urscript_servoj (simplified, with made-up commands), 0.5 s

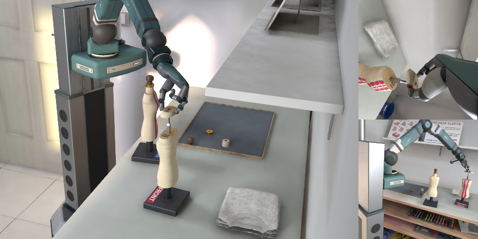R joints 22 37 84 5 -53, 727 -287 341, 22 -61 -76, 95 31 3, 20, tips 14 22 124, 15 71 125, 6 44 66. Torso joints 730. Base. Camera 1542 -1177 861, -60 68 -42, 74 67 3
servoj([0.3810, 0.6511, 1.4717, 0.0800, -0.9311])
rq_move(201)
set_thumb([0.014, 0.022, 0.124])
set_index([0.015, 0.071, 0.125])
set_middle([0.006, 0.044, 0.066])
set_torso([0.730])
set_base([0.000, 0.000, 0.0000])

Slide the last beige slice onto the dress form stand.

servoj([0.3849, 0.6733, 1.4879, 0.0397, -0.9179])
rq_move(240)
set_thumb([0.016, 0.027, 0.123])
set_index([0.015, 0.065, 0.124])
set_base([0.000, 0.000, 0.0002])
